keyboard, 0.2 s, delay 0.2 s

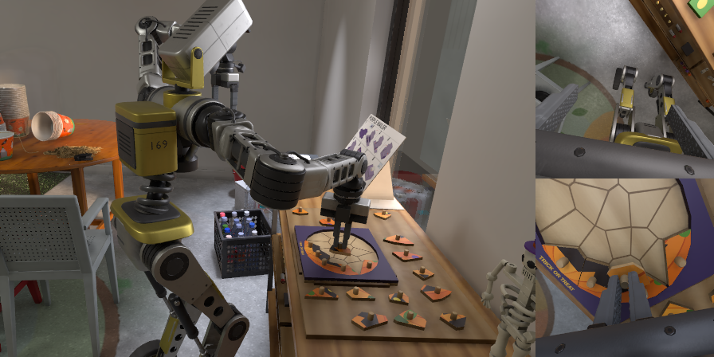R 211 472 852, 0 100 1, 94 0 -34, 11. L -142 239 1369, 0 100 0, 61 0 -79, 110. Base. Camera 549, 2 34 94, 100 -6 0

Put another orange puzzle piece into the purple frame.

R> f12 x11
